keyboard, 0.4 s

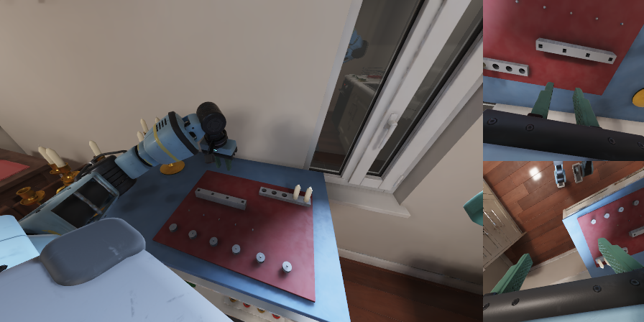R 250 107 51, 0 100 0, -86 0 50, 110. L -66 373 477, 9 97 22, -93 0 36, 33. Base. Head 30 36. Camera 586, 0 59 81, 100 0 0

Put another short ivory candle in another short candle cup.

L> d91 f22 w3 i1 e10 l1
